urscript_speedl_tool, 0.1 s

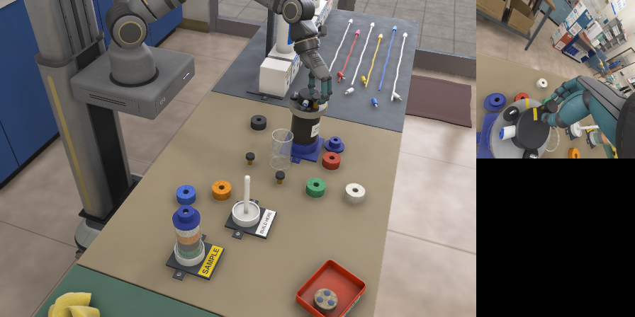R 211 629 963, 0 100 1, 45 1 -89, 31, tips 13 18 104, 18 62 105, 3 61 105. Base. Camera 830, 1 66 75, 100 -1 0

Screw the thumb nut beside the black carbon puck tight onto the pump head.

speedl(in_tool([-0.008, -0.002, 0.005, 0.06, 0.02, -1.94]), a=5)
rq_move(155)
set_thumb([0.000, 0.000, 0.000])
set_index([0.000, 0.000, 0.000])
set_middle([0.000, 0.000, 0.000])
set_base([0.000, 0.000, 0.00])
